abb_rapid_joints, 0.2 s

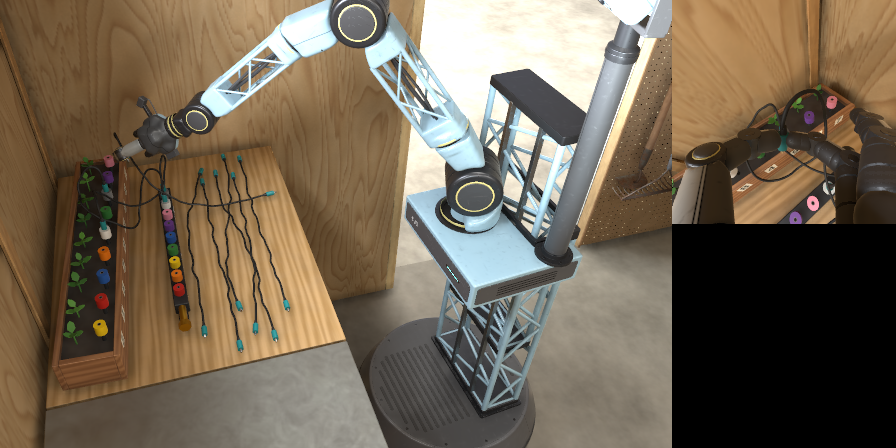R joints 27 31 -2 101 5 -10 105, 847 -435 1132, 73 -43 -54, -62 -74 -26, 4, tips 0 -16 157, 30 94 176, 0 12 160, -30 95 177. Torso joints 513. Base. Camera 822 1015 2073, -28 -70 -66, -93 36 2
MoveAbsJ [26.5,31.1,-2.4,101.1,4.9,-9.8,105.1], vmax, fine, tool0;
g_MoveTo 4.3;
Set_thumb [0.0,-15.6,157.0];
Set_index [30.3,94.5,176.3];
Set_middle [0.0,11.9,159.9];
Set_ring [-30.3,94.8,176.7];
Set_torso [512.9];
Set_base [0.0,0.0,0.0];

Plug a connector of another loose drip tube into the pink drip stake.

MoveAbsJ [27.3,35.4,-4.9,100.0,4.1,-20.5,101.9], vmax, fine, tool0;
g_MoveTo 0.0;
Set_thumb [0.0,8.1,139.7];
Set_index [30.3,93.7,176.3];
Set_middle [0.0,-25.0,130.4];
Set_ring [-30.3,94.2,176.6];
